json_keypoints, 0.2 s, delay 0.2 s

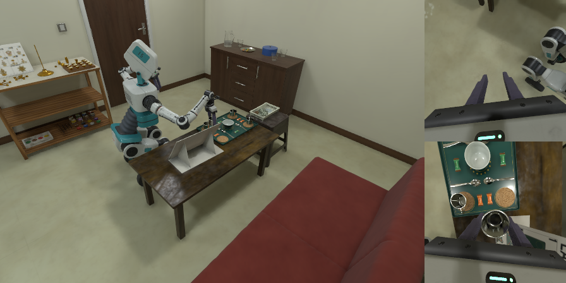R 463 -469 188, 16 -1 -99, -9 -100 -1, 66. L 336 329 219, 18 -19 -97, -71 -71 0, 45. Base. Camera -517 -1887 1245, 46 66 -59, 83 -56 2
{"right": {"points": [444.2, -468.4, 306.7, 467.2, -426.3, 188.6, 459.4, -511.8, 187.8]}, "left": {"points": [313.4, 350.9, 334.6, 312.7, 305.8, 218.8, 358.5, 351.6, 218.8]}, "base": [0.0, 0.0, 0.000]}

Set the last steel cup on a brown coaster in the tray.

{"right": {"points": [508.3, -507.1, 245.4, 532.4, -471.2, 127.2, 525.5, -546.8, 127.3]}, "left": {"points": [313.5, 350.9, 334.4, 312.7, 305.7, 218.6, 358.5, 351.4, 218.6]}}
